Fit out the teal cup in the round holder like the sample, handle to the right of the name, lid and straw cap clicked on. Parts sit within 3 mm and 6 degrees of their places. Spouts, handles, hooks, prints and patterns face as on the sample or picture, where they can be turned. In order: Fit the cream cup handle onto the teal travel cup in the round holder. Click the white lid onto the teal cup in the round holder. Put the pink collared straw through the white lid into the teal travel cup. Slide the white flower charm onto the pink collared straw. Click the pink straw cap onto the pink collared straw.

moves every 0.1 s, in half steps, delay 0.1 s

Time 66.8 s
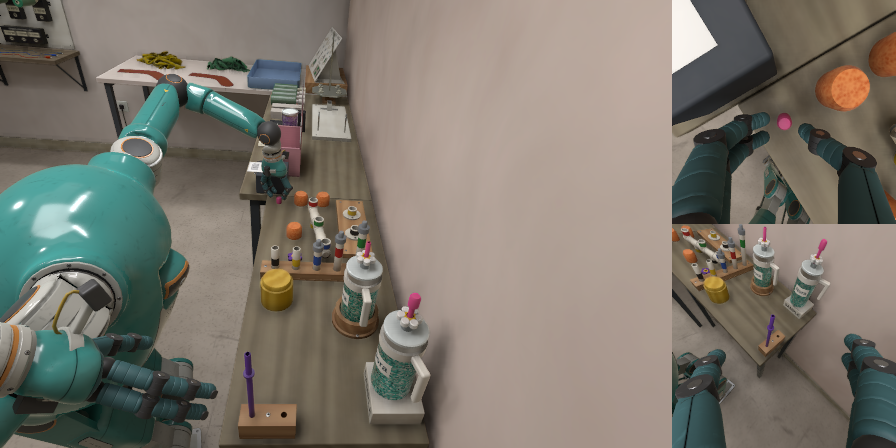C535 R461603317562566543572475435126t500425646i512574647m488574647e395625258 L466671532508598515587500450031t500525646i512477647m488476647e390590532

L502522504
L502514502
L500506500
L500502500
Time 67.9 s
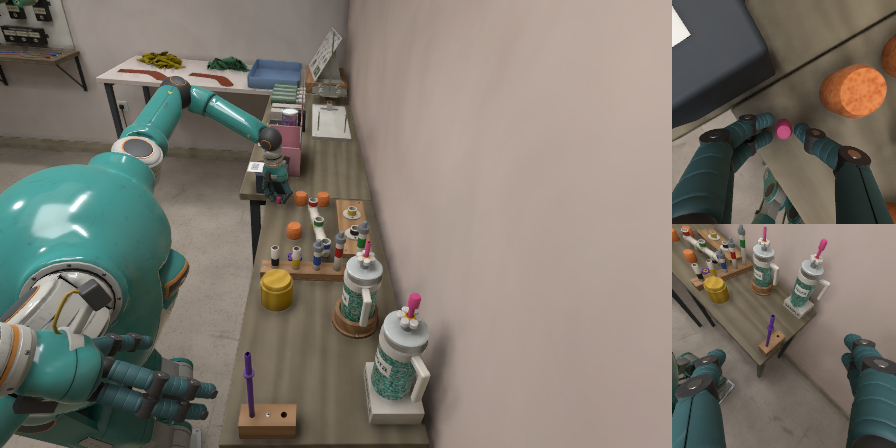C535 R461603317562566543572475435126t500425646i512574647m488574647e395625258 L467676532508598515587500450021t500519646i512482647m488480647e392591532

Lt500494500i500506500m500505500
Lt500494500i500506500m500505500
Lt500500499i500501499m500505500
Lt500493497i500506497m500504498
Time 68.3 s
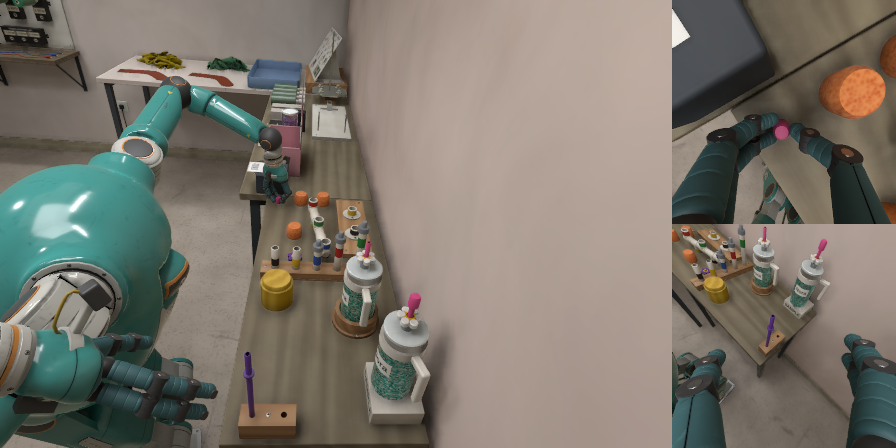C535 R461603317562566543572475435126t500425646i512574647m488574647e395625258 L467675532508598515587500450011t500514646i512486648m488485647e392591532

L500500500t500481491i500515493m500512494
Lt500471484i500523489m500519490
Lt500477488i500519492m500516493
L500496500t500479489
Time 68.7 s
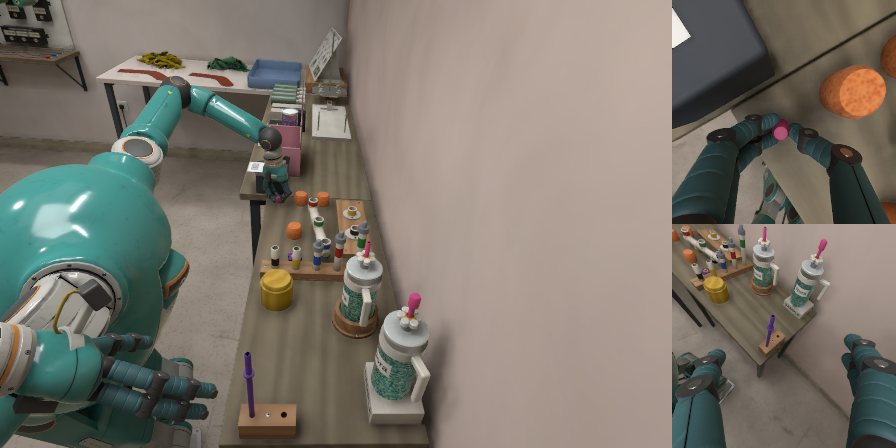C535 R461603317562566543572475435126t500425646i512574647m488574647e395625258 L467675532508598515587500450007t500511645i512487647m488487646e392591532

L500482498i500519492
L504464490500502500500
L514444470500508500500
L525432446500514500500
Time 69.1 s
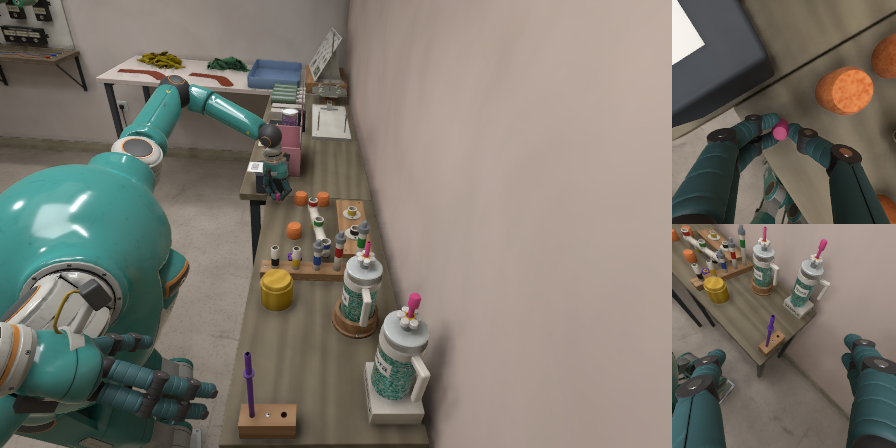C535 R461603317562566543572475435126t500425646i512574647m488574647e395625258 L467671531509598515586500450007t500511645i512487647m488487646e391590532

L531434430500522500500
L533438422500530502500e536490496
L535442418500534502500e544486494
L537444418498534502500
